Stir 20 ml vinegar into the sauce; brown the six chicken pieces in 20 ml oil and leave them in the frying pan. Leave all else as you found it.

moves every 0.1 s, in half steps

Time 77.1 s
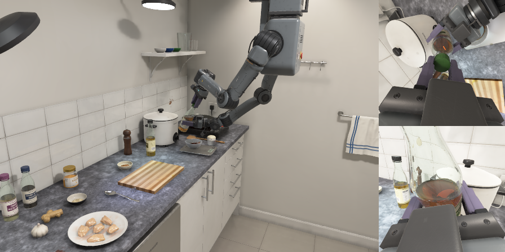C516 R493628734401490509512474596068e623585728 L512602725462588529541543420038e554574634

hold
hold
L506484497
L515464490
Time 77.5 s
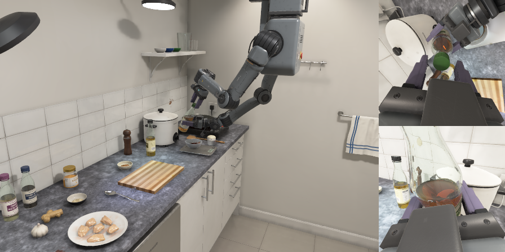C516 R493628734401490509512475596068e623584728 L512601725462588528541543420055e556575635

L517464470504486498500e571526513
L513478448509468496500e562530480
R518498501496502495500 L504508429512450495500e526528441
R546496508492506491500 L491536419516436495500
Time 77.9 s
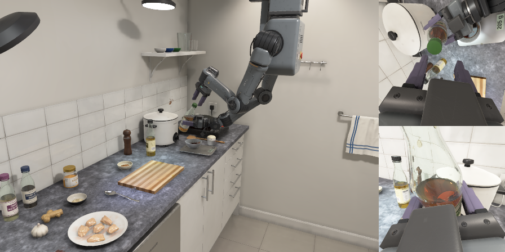C516 R493628734401490510512475596068e625585728 L515595716460588527555546430055e568581632

R577498514486510485500 L486554414518428492500
R594498516483512481500 L486560412519426490500
R602496519482512479500 L486560414518428489500
R602492519480514479500 L487560412514428487500
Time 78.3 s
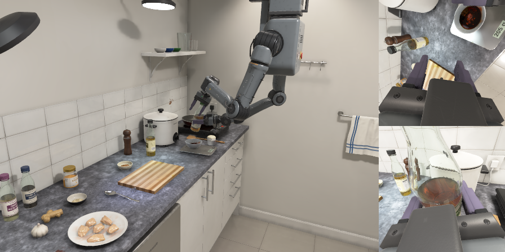C516 R514628738402508518517485597068e650587729 L512608695454588513586547482055e564583610

R602492519480514479500 L489558413513428485500
R605494518481514480500 L491558414514428483500
R592494515483512481500 L491560414514428480500
R572496511486510485500 L493560415513430477500
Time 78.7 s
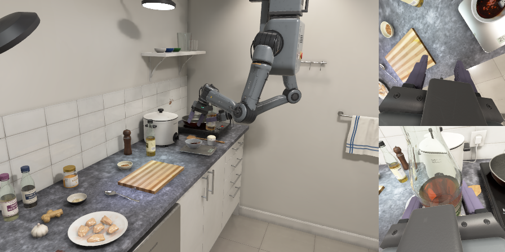C516 R537628741407528525525496597068e672582728 L510622676464593499587534537055e572585601

R541494509492506493500 L493558415514432476500
R516496504497502498500 L493558418513432473500
L494556421513434473500
L496552426513438473500
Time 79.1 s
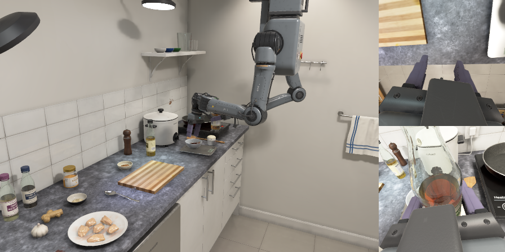C516 R543627742409532527528499596068e677580728 L508635657485599496560512579055e586587605

L498546439510448478500
L497534457507462483500
L498518476505478491500
hold
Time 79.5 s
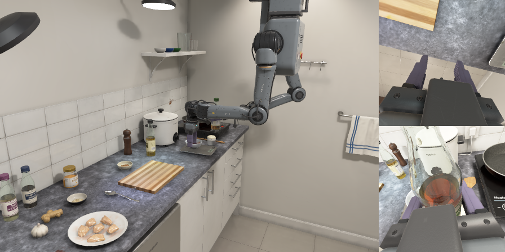C516 R543627742409532527528499596068e677580728 L508642647500600500534500594055e591587612

R500498500
L497498501
hold
hold
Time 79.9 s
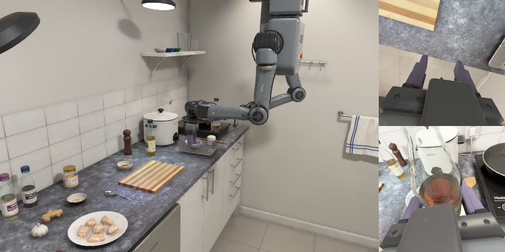C516 R543627742409532527528499596068e677580728 L508642647500600500534500594055e591587612

hold
B500503500
B501508500
B501514500
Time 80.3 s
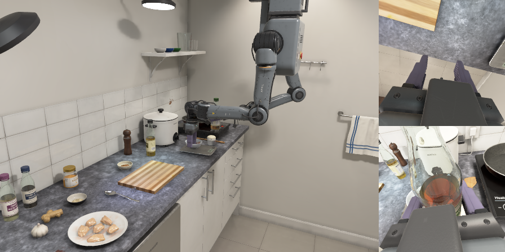C516 R542627741409532527528499596068e677580727 L507642646500600500534500594055e590587611

B502519500
B502523500
B503528500
B503532500
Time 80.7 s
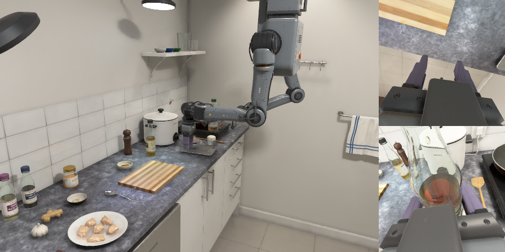C516 R537627733409532527528499596068e671580718 L502642637499600500534500594055e585587602

B503537500
B504541500
B504545500
B505549500
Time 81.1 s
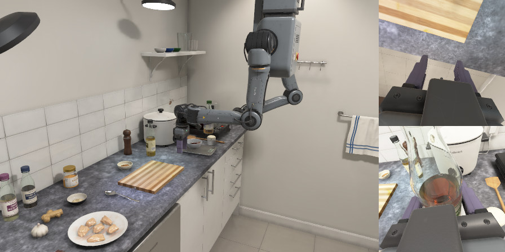C516 R529627719409532527528499596068e662580703 L494642623499600500534500594055e576587587

B505552500
B505556500
B505559500
B506562500
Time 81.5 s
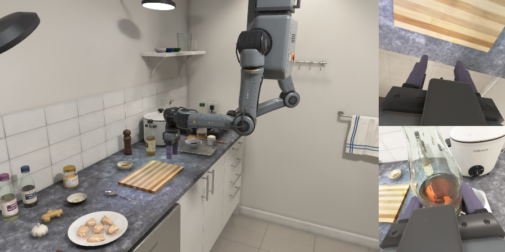C516 R517627699409532527528499596068e650580681 L482642603499600500534500594055e563587565

B506564500
B506567500
B507569500
B507570500
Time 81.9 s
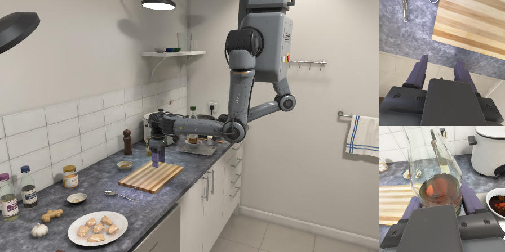C516 R501628670409532527528499596068e635580656 L466642574499600500534500594055e548587540

B507571500
B507572499
B507573499
B507573500
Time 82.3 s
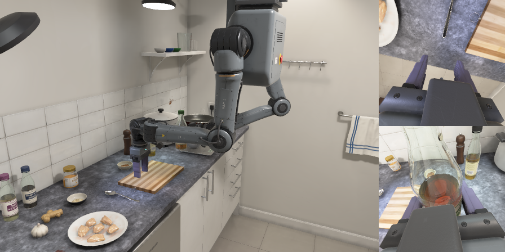C516 R486627646409532527528499596068e619580628 L451642550499600500535500594055e532587512

B506573500
B506572500
B507571500
B507570500
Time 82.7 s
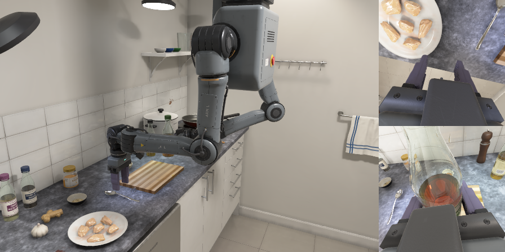C516 R468628614409532527528499596068e603580600 L433642519499600500535500594055e516587484

B506569500
B506567500
B506564500
B506562500
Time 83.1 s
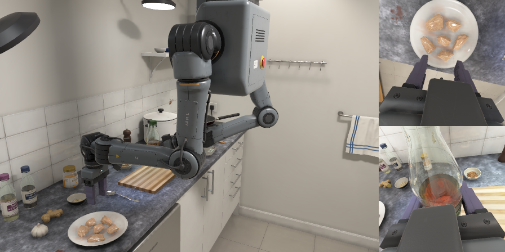C516 R453627588409532527528499596068e588580574 L418642493499600500535500594055e501587458

B506559500
B505557500
B505553500
B505549500
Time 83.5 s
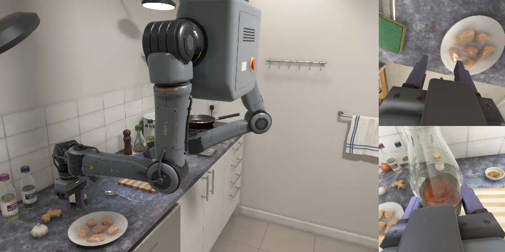C516 R441627569409532527528499596068e575580552 L406642473499600500535500594055e488587436

B504546500
B504542500
B504537500
B503533500
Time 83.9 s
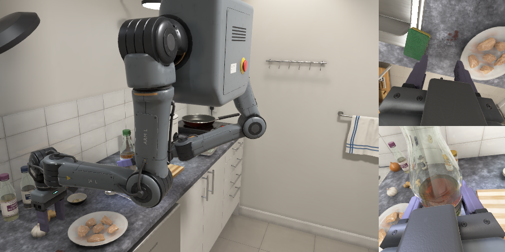C516 R430628550409532527528499596068e565580536 L395642454499600500535500594055e478587420

B502528500
B502524500
B502519500
B501514500
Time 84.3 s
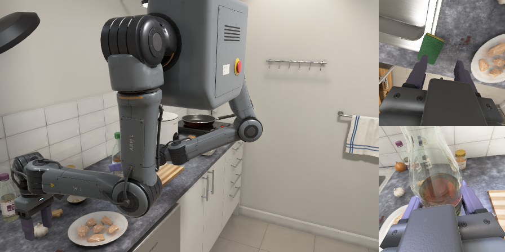C516 R425627541409532527528499596068e560580526 L390642446499600500535500594055e473587410

B501509500
hold
hold
hold
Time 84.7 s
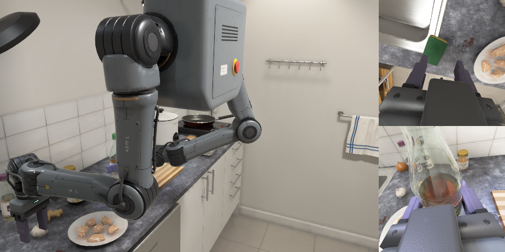C516 R424627539409532527528499596068e558580524 L389642443499600500535500594055e472587408

hold
hold
R484506516500504500500
R464516535500508500500
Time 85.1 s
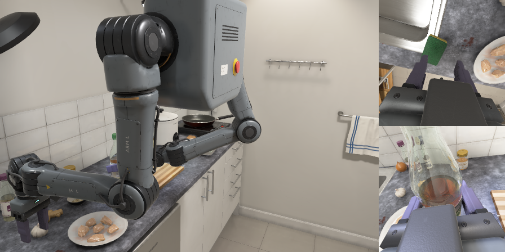C516 R423628540409532528529499596068e557581524 L389642443500600500535500594055e472587408

R445524552500512500500
R438530561500516500500
R433532566499518502500
R433532566499516502500
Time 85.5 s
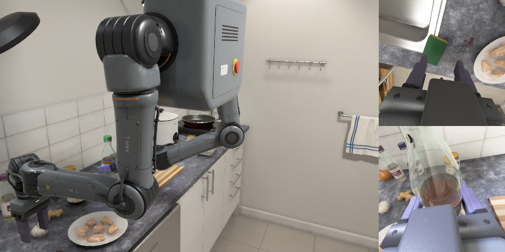C516 R409635553413531538540500592068e540586523 L389642443499600500535500594055e472587408

R433532566500516500500
R435532567500516500500
R434532564500516500500
R437534563498516499500
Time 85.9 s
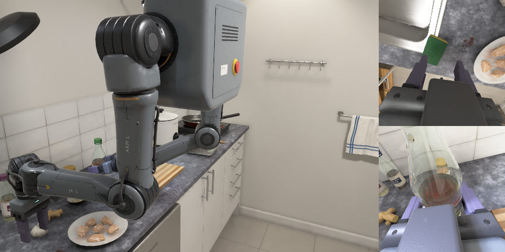C516 R396642566417530547549500587068e518587523 L389642443499600500535500594055e472587408

R447540553498514499500
R459546541500512500500
R479552520
R493550508
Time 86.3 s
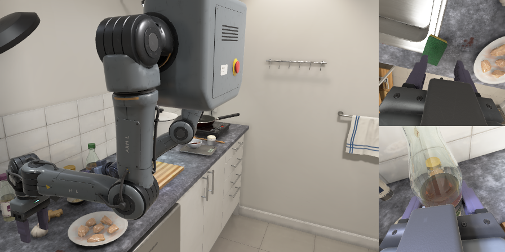C516 R386651576422530555557501582068e496582525 L389642443499600500535500594055e472587408

R502542501
R500526500
R498512499
hold
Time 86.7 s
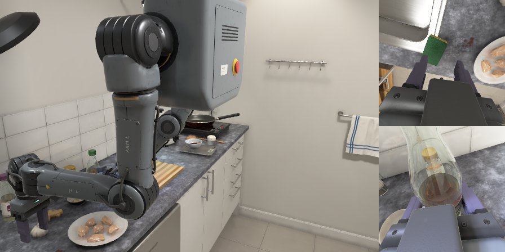C516 R385659576422531555557500582068e486577526 L389642443499600500535500594055e472587408

hold
hold
hold
R500502500500500500520
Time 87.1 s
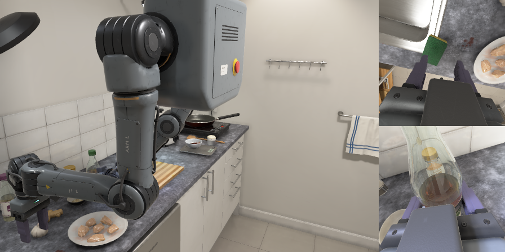C516 R385659576422531555557500582068e486577526 L389642443499600500535500594055e472587408

hold
hold
R502502501
hold
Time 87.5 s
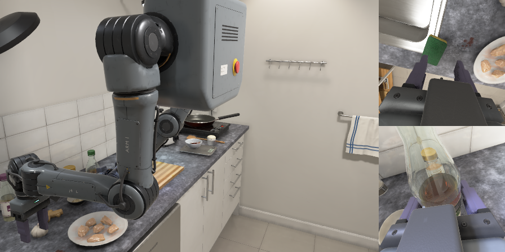C516 R385660576422531555557500582080e485577526 L389642443499600500535500594055e472587408

hold
hold
hold
R510496494
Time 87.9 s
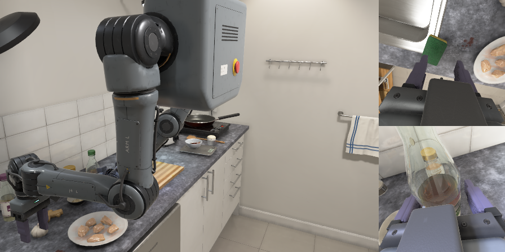C516 R385660576422531555557500582088e485577526 L389642443499600500535500594055e472587408

R530488480
R555484464e614546486
R569476452
R578474452498496496500
